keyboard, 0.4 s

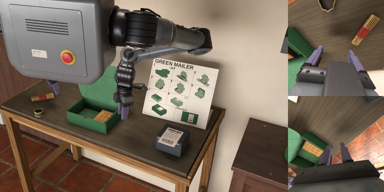R -80 780 1125, -8 100 4, 41 7 -91, 30. L -460 809 1397, 16 98 11, -56 0 83, 81. Base. Camera 927, 1 52 85, 100 -2 0

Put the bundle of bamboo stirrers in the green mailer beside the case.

L> a74 f5 w44 e8
